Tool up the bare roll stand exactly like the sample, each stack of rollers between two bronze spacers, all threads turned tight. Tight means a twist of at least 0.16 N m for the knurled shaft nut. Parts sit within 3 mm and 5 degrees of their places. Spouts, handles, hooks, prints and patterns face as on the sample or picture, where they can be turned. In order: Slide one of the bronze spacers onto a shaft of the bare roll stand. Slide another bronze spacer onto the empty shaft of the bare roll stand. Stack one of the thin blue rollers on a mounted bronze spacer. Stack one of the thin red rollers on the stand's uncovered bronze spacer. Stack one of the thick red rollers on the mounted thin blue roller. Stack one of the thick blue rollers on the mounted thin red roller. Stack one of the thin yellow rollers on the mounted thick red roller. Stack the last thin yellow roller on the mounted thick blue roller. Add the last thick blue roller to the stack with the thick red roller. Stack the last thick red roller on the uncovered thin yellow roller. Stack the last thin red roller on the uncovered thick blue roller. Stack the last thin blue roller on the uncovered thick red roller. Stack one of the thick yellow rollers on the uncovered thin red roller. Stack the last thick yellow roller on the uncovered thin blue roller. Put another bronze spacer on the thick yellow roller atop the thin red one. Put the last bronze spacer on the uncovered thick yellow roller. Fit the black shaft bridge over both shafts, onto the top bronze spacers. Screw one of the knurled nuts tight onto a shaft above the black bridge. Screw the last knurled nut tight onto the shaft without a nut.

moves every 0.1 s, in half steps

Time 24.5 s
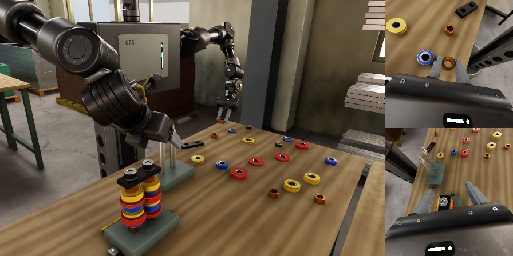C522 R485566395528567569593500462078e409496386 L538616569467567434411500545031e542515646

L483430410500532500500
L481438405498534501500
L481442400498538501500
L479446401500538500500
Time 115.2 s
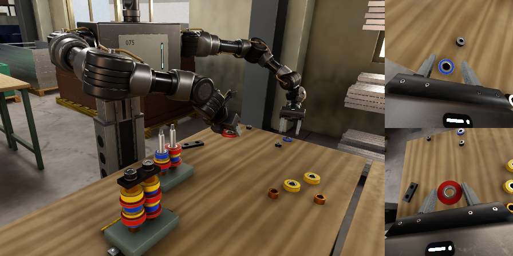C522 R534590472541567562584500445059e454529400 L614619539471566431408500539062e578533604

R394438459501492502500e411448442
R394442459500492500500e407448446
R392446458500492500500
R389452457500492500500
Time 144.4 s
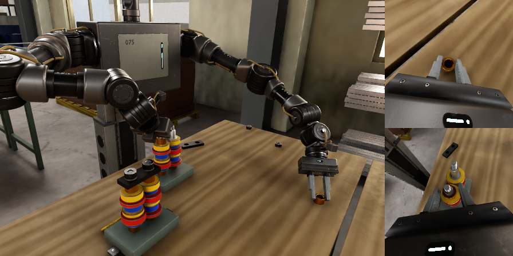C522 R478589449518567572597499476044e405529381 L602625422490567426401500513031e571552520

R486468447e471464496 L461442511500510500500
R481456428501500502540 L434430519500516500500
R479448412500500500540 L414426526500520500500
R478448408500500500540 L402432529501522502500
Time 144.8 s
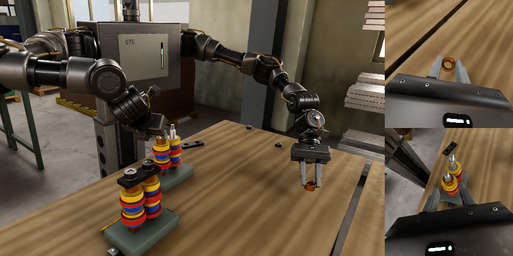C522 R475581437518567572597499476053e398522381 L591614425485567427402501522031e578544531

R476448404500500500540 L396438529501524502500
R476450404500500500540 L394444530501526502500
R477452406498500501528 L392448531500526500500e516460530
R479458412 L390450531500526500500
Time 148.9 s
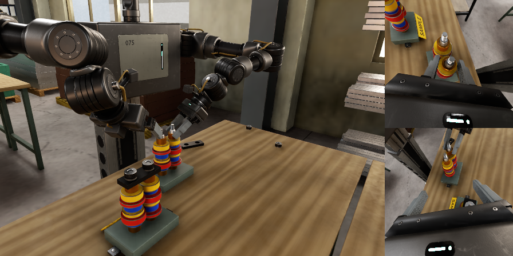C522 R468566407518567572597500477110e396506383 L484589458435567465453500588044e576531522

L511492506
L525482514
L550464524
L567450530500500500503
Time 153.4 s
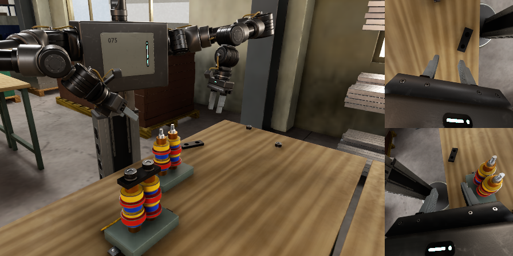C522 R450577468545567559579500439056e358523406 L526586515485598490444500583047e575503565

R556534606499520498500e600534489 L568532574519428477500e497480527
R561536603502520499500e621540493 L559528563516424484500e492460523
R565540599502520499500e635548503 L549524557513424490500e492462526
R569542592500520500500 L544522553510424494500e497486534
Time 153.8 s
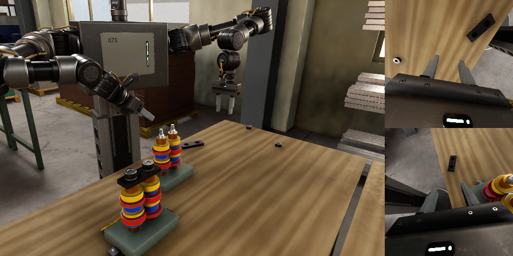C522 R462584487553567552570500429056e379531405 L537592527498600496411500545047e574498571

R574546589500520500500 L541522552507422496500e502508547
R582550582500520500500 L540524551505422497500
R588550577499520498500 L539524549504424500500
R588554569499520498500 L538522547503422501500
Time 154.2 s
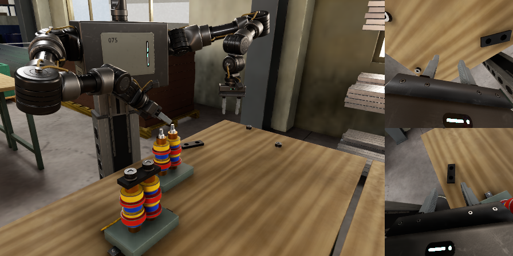C522 R478594503559567545560500420056e407542412 L545596536500600500400500495047e574501581

R590558564500518500500 L537522548500422500500
R589562562498518501500e597564573 L538522550500422500500
R588566561498518501500e584564574 L538522547500424500500
R581574557497516499500e563576579 L539524549502424499500
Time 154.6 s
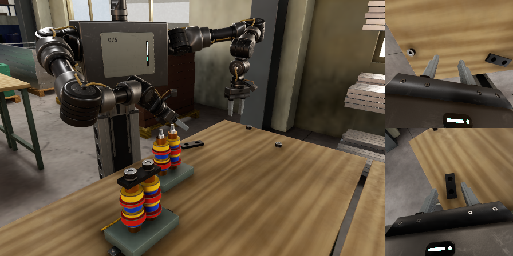C522 R495606515564567538551501414056e426554425 L552601546500600500416499445047e573509596

R570580550499514498500e541580571 L538524547502422499500
R547570533499510498500e516568553 L537524545500424500500
R525556516 L537524545499424498500e479550567
R509534504 L538524547499422498500e477550564
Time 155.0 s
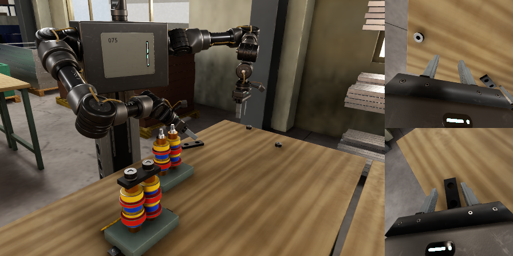C522 R503618520566567534546500411056e431567436 L560606555500600499455499411047e570517610

R503514501500502500500 L538526550502422499500e477542557
L540528551500424500500
L541532552500424500500
L546538557500426500500
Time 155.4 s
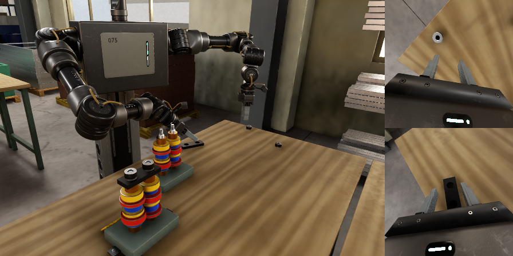C522 R503619521566567534545500411056e430569437 L568611565500600499505499400047e564525621

L547542558502430499500e476516539
L539544549502446499500e484506528
L526538534501466497500e491500517
L513524515499484498500e499502505
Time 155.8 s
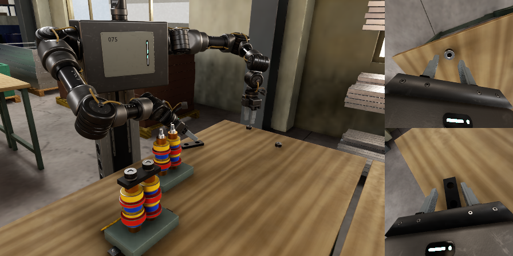C522 R503619521566567533545500411056e430569437 L575619573500600500537500407047e561527627

L505508504
L500500500500500500500
hold
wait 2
R502510499
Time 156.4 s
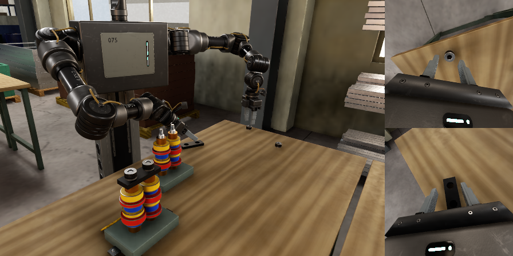C522 R503619521566567533545500411056e430569437 L575620574500600500538500407047e561527627

R502522496
R501530497
R499530498500498500500
R500526500
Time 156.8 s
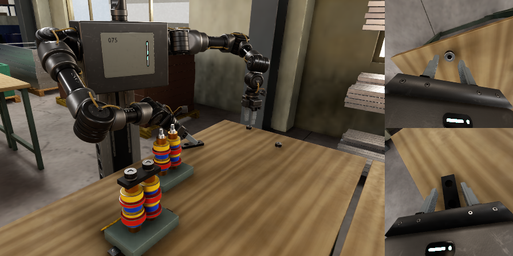C522 R503624520566567534545500411056e428572438 L575620574500600500537500407047e561527627

R500520500
R498512501
hold
hold
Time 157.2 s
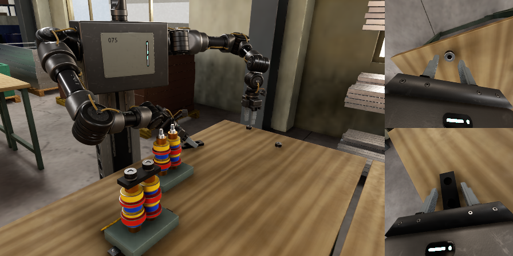C522 R503626520566567534546500411056e427574438 L575620574500600500537500407047e561527627

R500500500500500500460
R500500500500500500460
R500500500500500500460
R500498500500500500462
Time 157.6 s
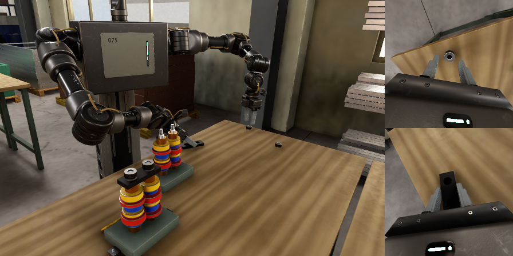C522 R503626520566567534546500411038e427574438 L575620574500600500537500407047e561527627

hold
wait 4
R500496500
hold
hold
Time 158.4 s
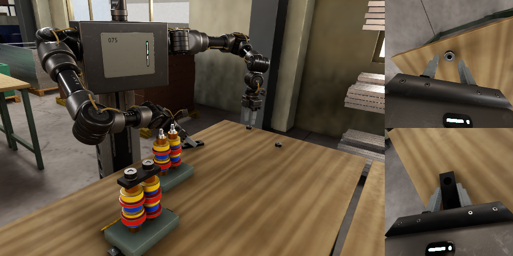C522 R504626520566567534546500411037e427573438 L575620574500600500537500407047e561527627

hold
R497480499
R492458498
R477428492499496498500
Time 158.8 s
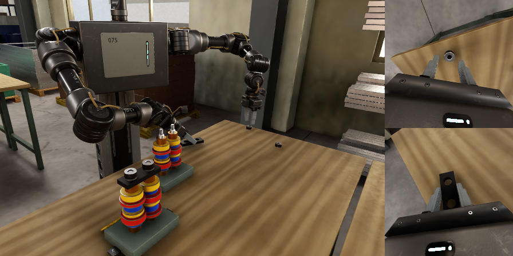C522 R503621520566567534546500411037e428571437 L575620574500600500537500407047e561527627

R460408486500494500500
R440404476500490500500
R425406469500488500500
R421416458500484500500
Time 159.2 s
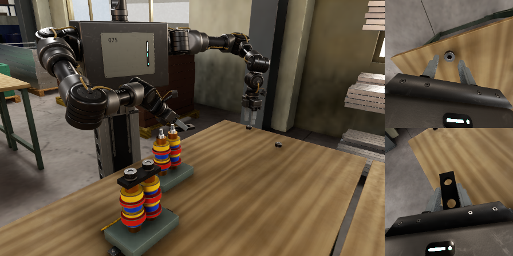C522 R491604515564567538552500414037e428557428 L575620574500600500537500407047e561527627

R423420445500482500500e442406427
R440426426500482500500e418410425
R455430413500482500500e401418432
R474432402500482500500e390428436
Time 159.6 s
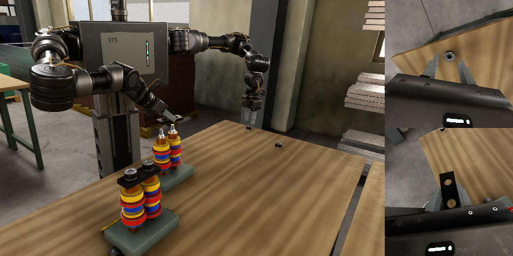C522 R480590501558567546562500421037e414540415 L575620574500600500537500407047e561527627

R486436395500482500500e393432450
R498442391502482499500e401442464
R507446388502484499500e416444474
R512450387500484500500
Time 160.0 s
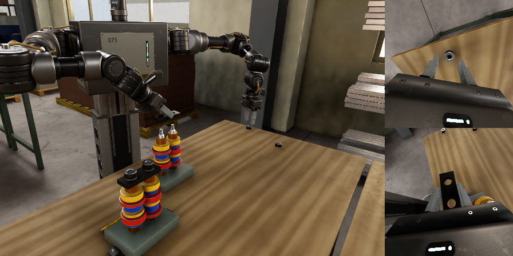C522 R480579480553567553570500429037e395528407 L575620574500600500537500407047e561527627

R512454387499484498500
R511462386499484498500
R512474392500486500500
R508496417500490500500
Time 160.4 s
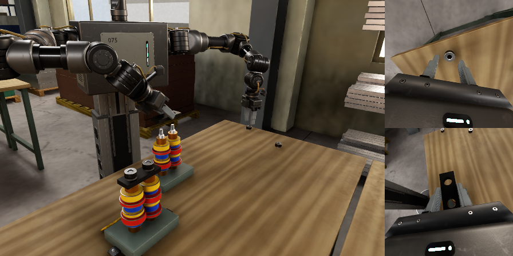C522 R482573459547567558578500437037e388521405 L575620574500600500537500407047e561527627

R505512449500494500500
R501516478500496500500
hold
hold
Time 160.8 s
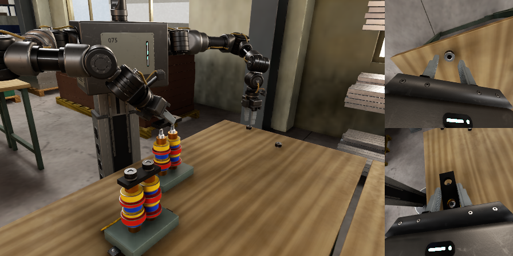C522 R483575454546567559579500439037e388521405 L575620574500600500537500407047e561527627

hold
hold
R498510501 L502510499
R499520503500502500500 L502522499
R499528503 L502530499
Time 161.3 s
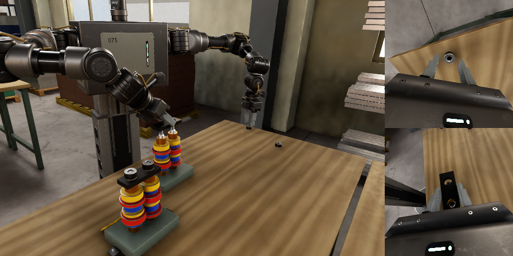C522 R483578455546567558579500438037e388523405 L575623573500600500537500407047e561527626

R501526502 L502530499
R500528500 L500526500
R497526499 L500520500500500500460
R497522499 L500512500500500500460
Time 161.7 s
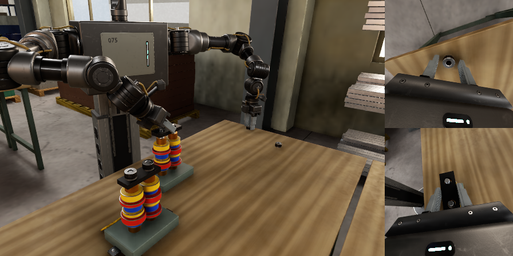C522 R483583455546567558579500438037e388526406 L575627573500600500537500407043e562527624

R498518501500500500513 L498504501500500500460
L497500499500500500465
hold
L500498500
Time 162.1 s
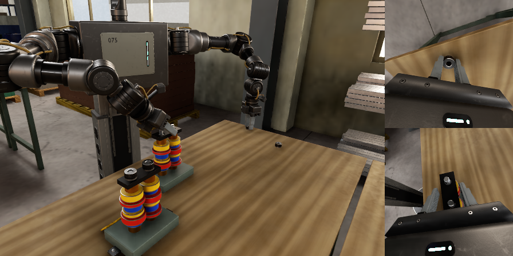C522 R483585455546567558579500438050e388528406 L575628573500600500537500407026e563527624

hold
hold
hold
hold
R500500500
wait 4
R499502498
hold
hold
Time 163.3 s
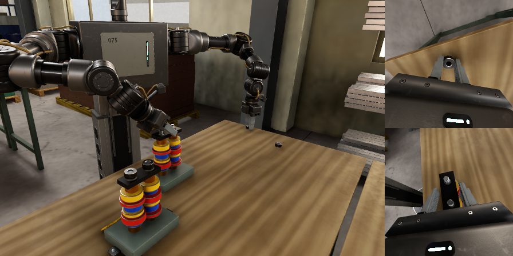C522 R483585455546567558579500438050e388528406 L575628573500600500537500407026e563527624

hold
R492492491 L494484494
R481484479 L489466485
R464476456 L473446465500498500500
R449474439502500499540 L455436445500496500500
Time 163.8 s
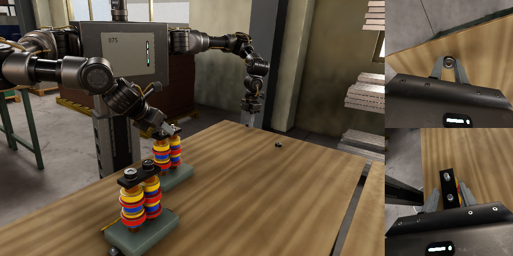C522 R480583451546567558579500438050e384526405 L573622571500600500538500407026e563527624

R439478422502500499540 L442436427500494500500
R435486415500500500540e436472497 L437442418500494500500
R433498414500500500540 L435446415500494500500
R435508418500500500540 L434450416
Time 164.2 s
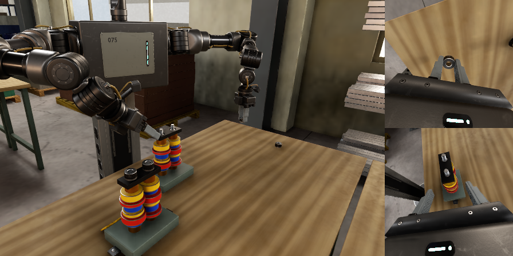C522 R467579435547567558578500438085e372521405 L562610555501600500541499409026e569523612

R437518421 L431454415501494502500e538462386
R441520425 L429456412501494502500e534450374
R452520440 L430458409501494502500e524432360
R468516461 L431460411500494500500e512428360
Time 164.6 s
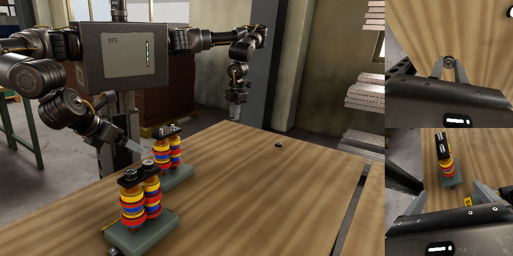C522 R456583421547566558578500438110e364521405 L548602539501600500544500410026e576514588

R485508481 L432460412498494501500e497432361
R494504494 L432462412498494501500
R500500500 L431462411498494501500
L429462412501494502500
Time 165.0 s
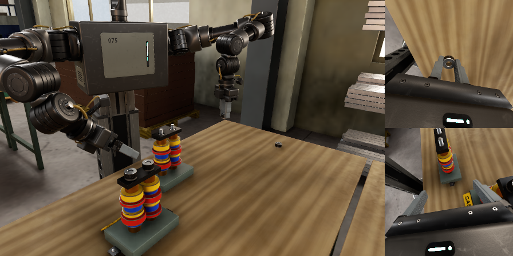C522 R454584418546567558578500438110e364521405 L535594521501600500548499412026e574502560

L429464412501494502500
L430464409500494500500e451456383
L430464409498494501500e446458393
L430464409498494501500e441460400
